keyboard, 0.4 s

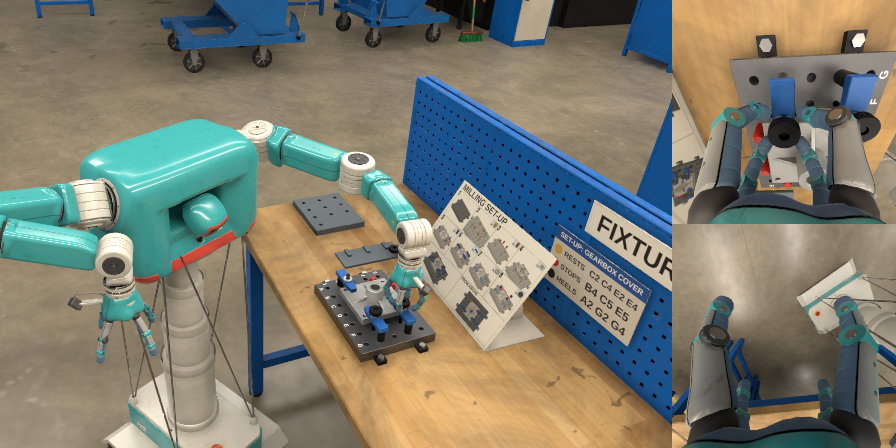R -388 913 968, -1 100 1, 49 0 87, 126, tips 0 -73 123, 72 0 123, 0 72 123, -72 0 123. L 235 985 1216, 0 100 0, -39 0 -92, 41, tips 0 27 123, 27 0 123, 0 -27 123, -27 0 123. Base. Camera 1079, 3 53 85, 100 -6 0

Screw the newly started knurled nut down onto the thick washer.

L> d1 x10 thumb 0 -4 0 index -5 0 0 middle 0 6 0 ring 5 0 0
